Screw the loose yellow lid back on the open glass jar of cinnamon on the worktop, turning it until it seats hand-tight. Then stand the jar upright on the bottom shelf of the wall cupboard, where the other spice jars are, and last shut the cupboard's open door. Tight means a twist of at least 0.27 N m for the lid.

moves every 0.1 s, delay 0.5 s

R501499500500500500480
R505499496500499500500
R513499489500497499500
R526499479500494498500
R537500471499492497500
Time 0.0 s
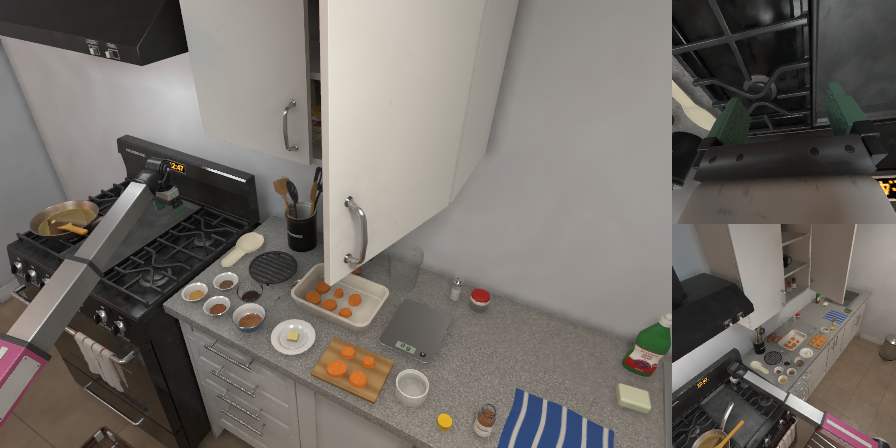C536 R339741601500600500413500550094e332699578

R545500465499490497500
R549500461499489497500
R551500459499489496500
R551500460498489496500
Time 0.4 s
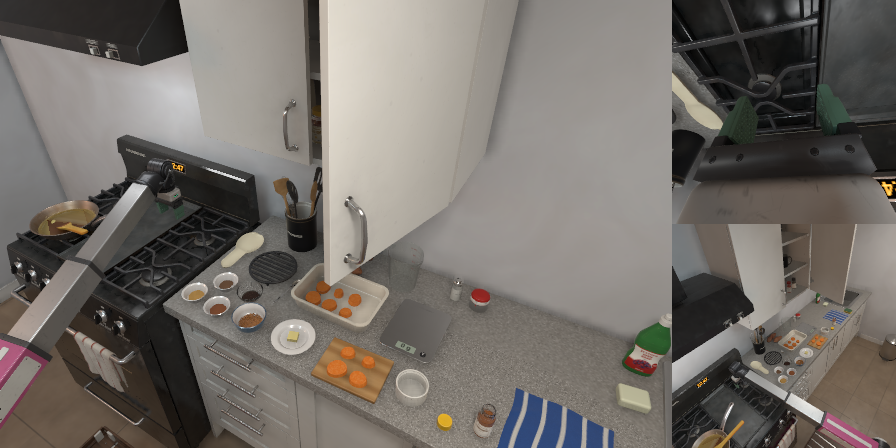C536 R343741598501600500412501547074e334699576

R551500460498489496500
R551500460498489496500
R551500460498489496500
R551500460498489496500
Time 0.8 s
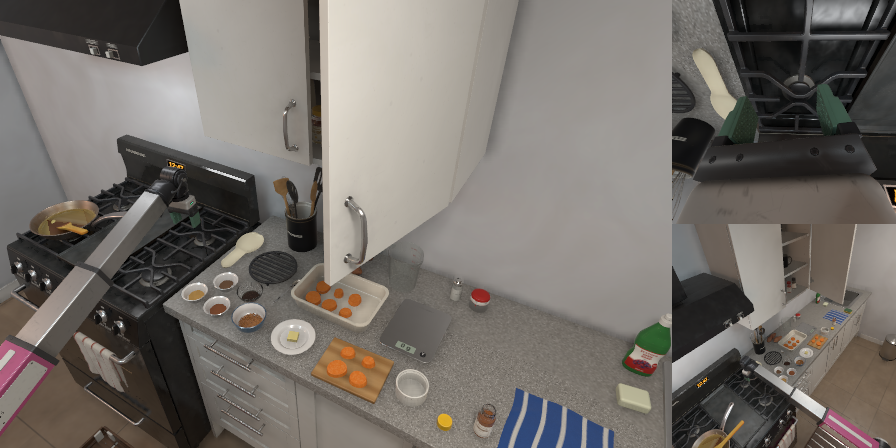C536 R363741582505600499406505533074e349699562

R551500460497489496500
R551500460497489496500
R551500460497489496500
R550500460497489496500
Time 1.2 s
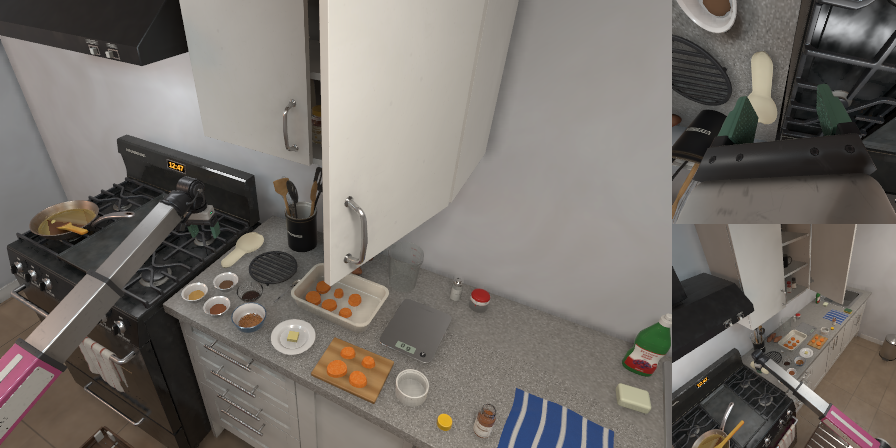C536 R385742565511599498402511516074e366700547

R550500460497489496500
R550500460497489496500
R550500460497489496500
R551500461497489496500
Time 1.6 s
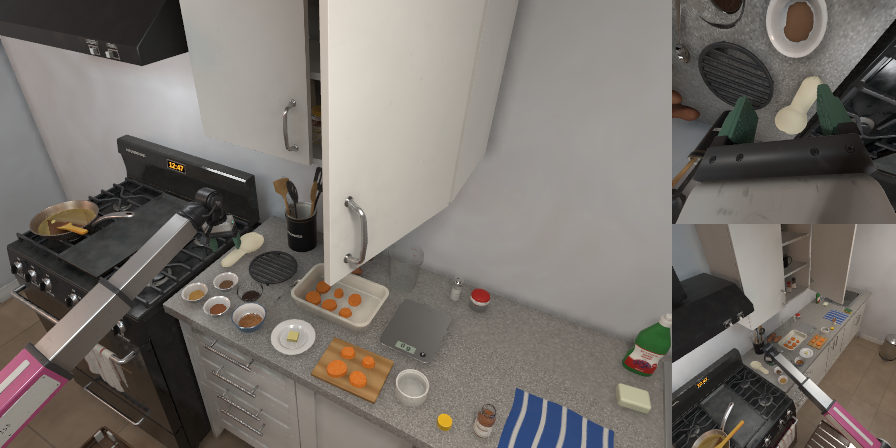C536 R407742548517599497401517499074e383701531

R551500460496490496500
R551500460496490496500
R550500461496489496500
R550499461496489496500
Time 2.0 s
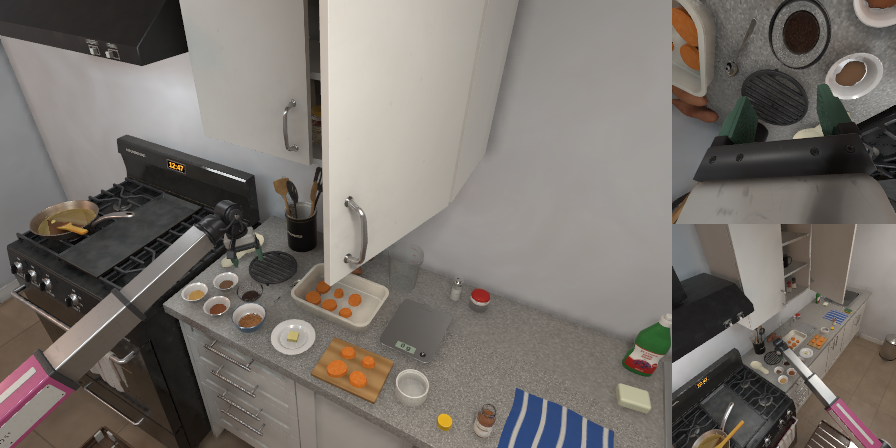C536 R430742530523597497404522482074e401702516

R550499460495489496500
R550500460495490496500
R550500461495490497500
R550499461495490497500
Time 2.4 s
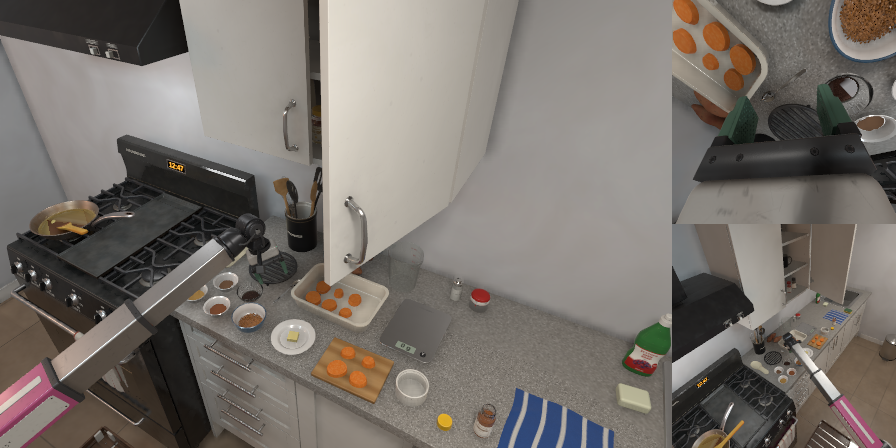C536 R449743515528596496409525467074e418703500

R550499461495490496500
R550499460495490496500
R550499460495489497500
R550499460495489497500
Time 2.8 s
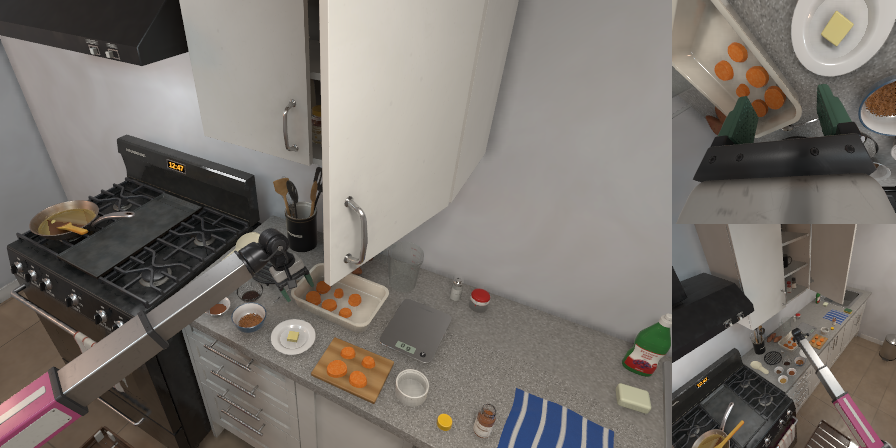C536 R474743495534594495418527449074e436704485

R550499461494490496500
R550499461494491496500
R549500461494490497500
R549499460494490497500
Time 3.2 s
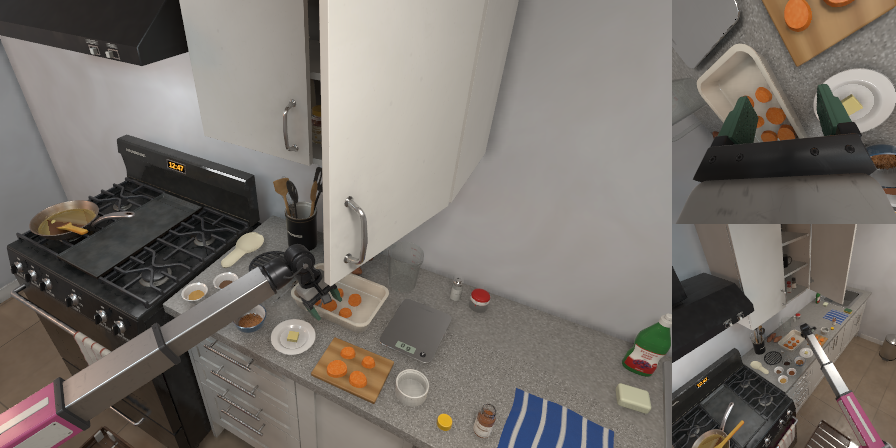C536 R497743478540592494429527435074e454705470

R550499461494490496500
R550499461494490496500
R549499461494491497500
R549498461493491497500
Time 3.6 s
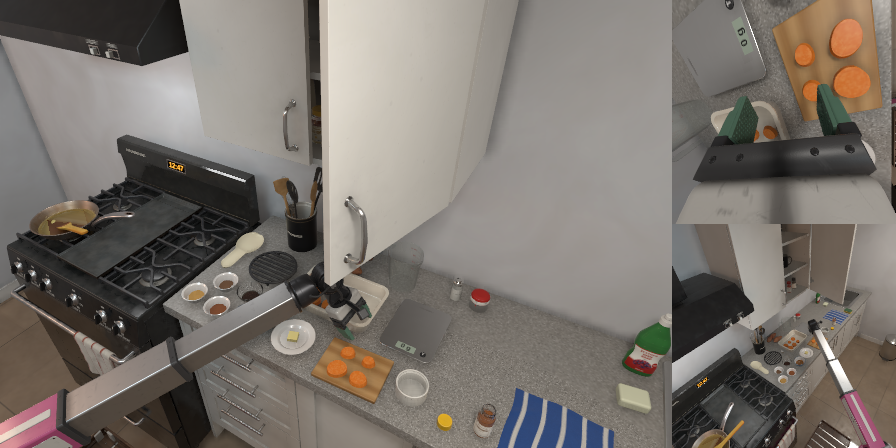C536 R519744460545589493441524423074e472706455

R550499461493491497500
R550499461493491497500
R549499460493491497500
R549498461493490496500
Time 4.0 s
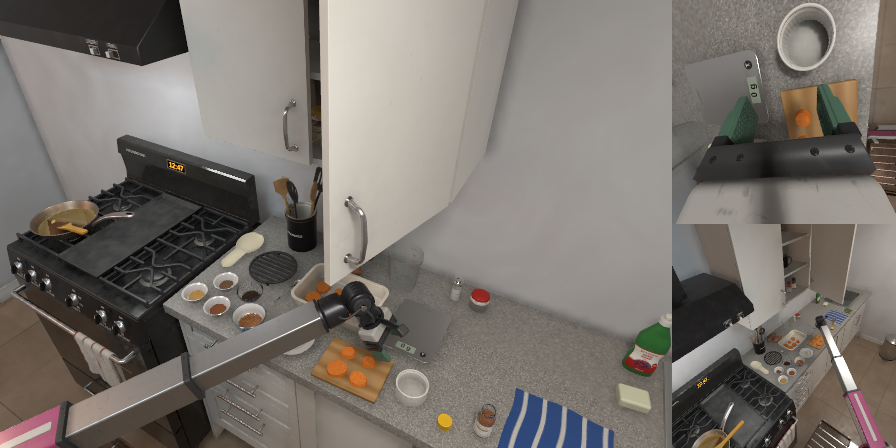C536 R541744443550586493455519413074e491707440

R548498462493491496500
R545498464493492497500
R536498471494493498500
R526498479496495498500
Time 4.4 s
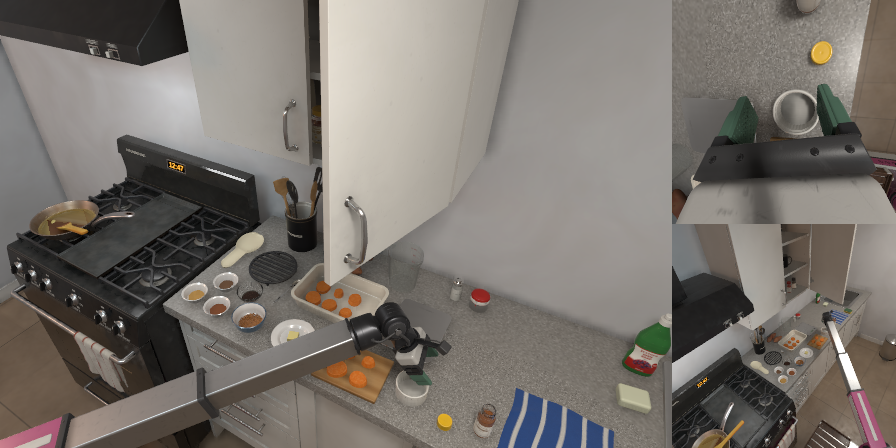C536 R563744426555583491468511406074e510708425

R514498489
R505499496499499499500
hold
hold
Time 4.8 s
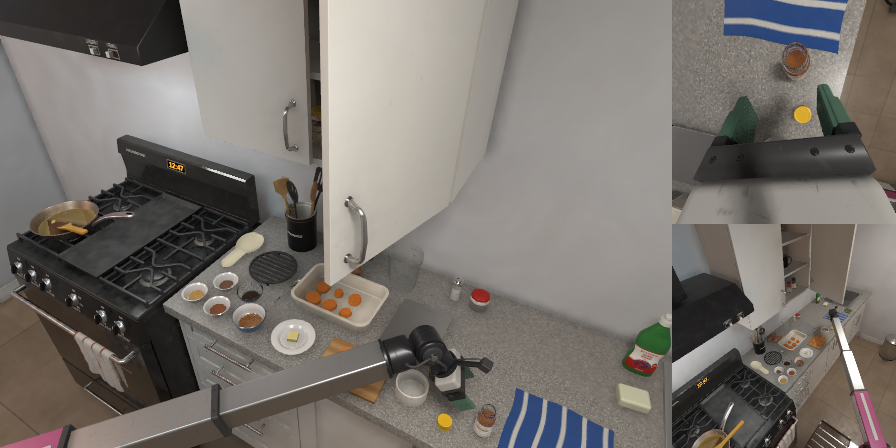C536 R584744410559580491481503402074e529710410

R499498501
hold
hold
hold
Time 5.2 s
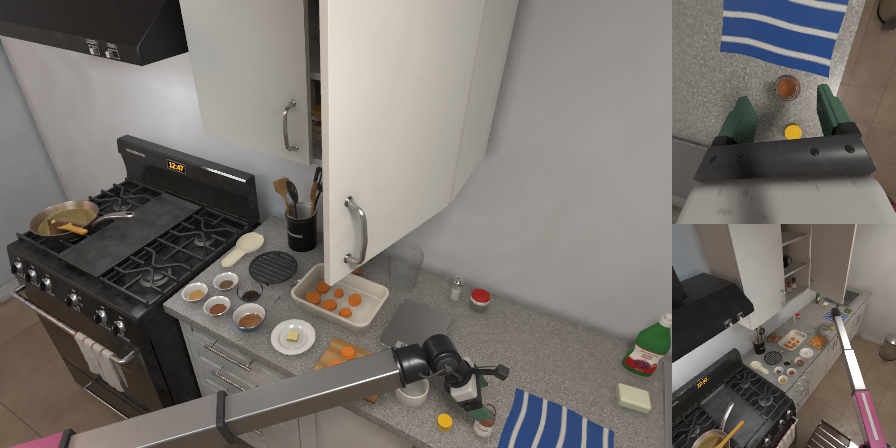C536 R590745405561579491485500401074e535710405

hold
R499497501
R499496502
hold
R499498501
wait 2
R501506500
R503514499
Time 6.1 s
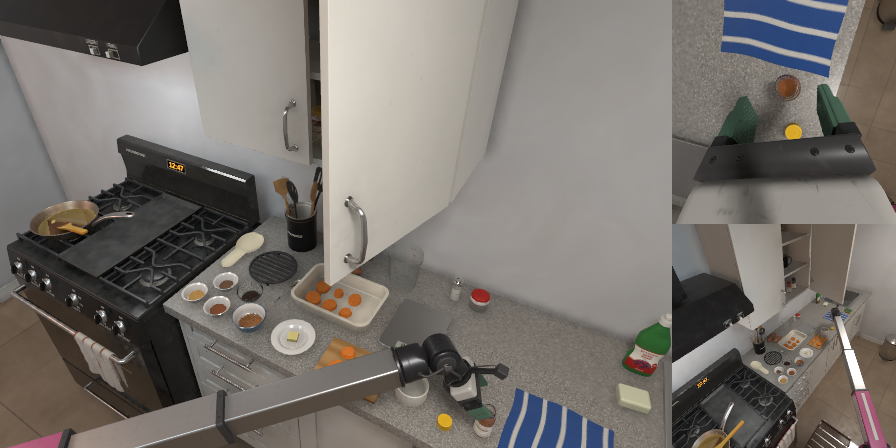C536 R589744406561579491485500401074e535710405

R506521498
R509524498
R512524498
R514521498
R513516498
R510511499
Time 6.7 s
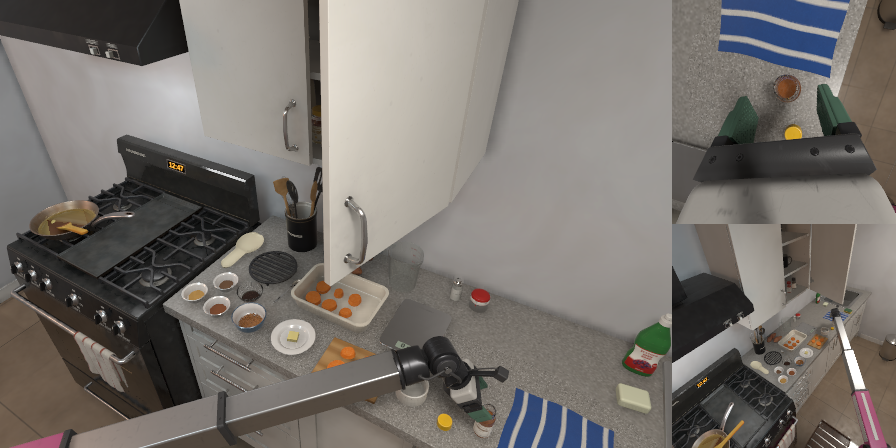C536 R590746405561579491485500401074e536713405

R505505500
hold
hold
R499499501500500500460
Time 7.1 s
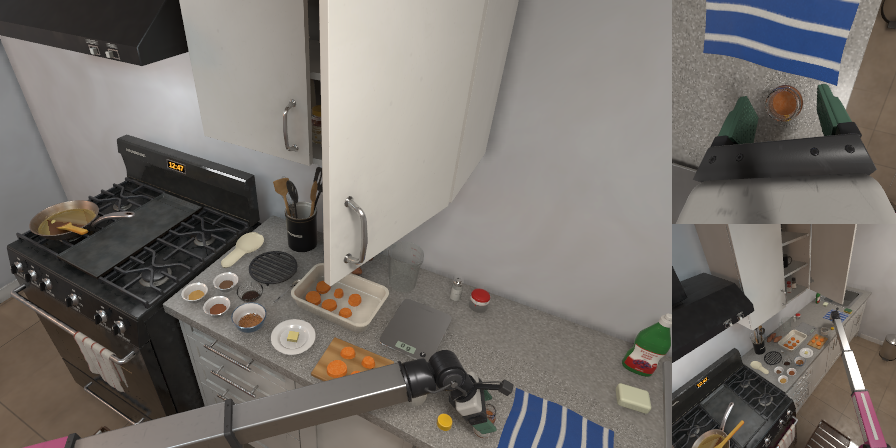C536 R595758404561579491485500401074e541723404

R499499501500500500460
R499498501500500500460
R499498501500500500460
R500498501500500500490
R500498501500500500490
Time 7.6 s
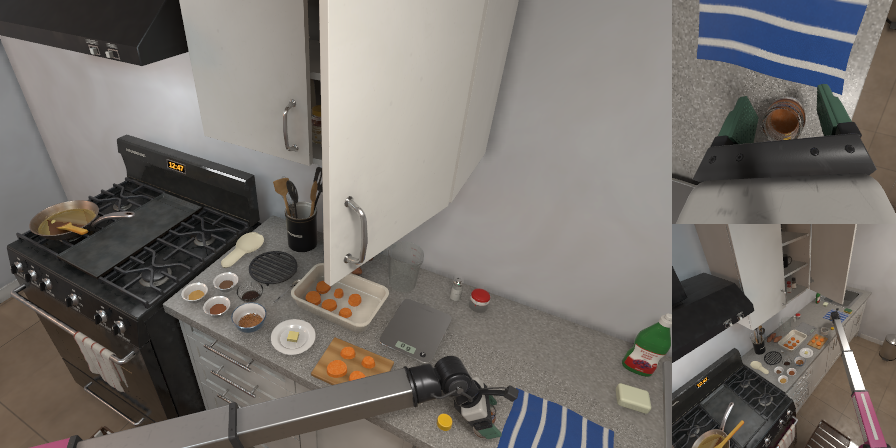C536 R598762404561579491485500401074e544726403

R499497500500500500490
R499489500
R500480500
R500472501
